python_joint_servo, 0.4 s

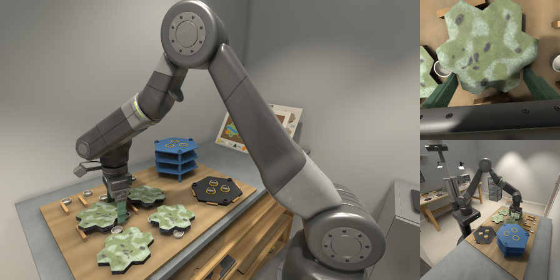R joints -32 49 75 5 54 122, 569 259 40, -1 8 -100, 100 -5 -1, 103. Torso joints 464. Base. Camera -3 402 458, 70 -64 -32, -66 -75 5
arm.servo_j([-0.558, 0.859, 1.311, 0.087, 0.936, 2.130])
arm.gripper.move(0.103)
torso.move(0.464)
base.move(0.000, 0.000, 0.000)

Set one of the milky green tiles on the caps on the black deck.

arm.gripper.move(0.067)
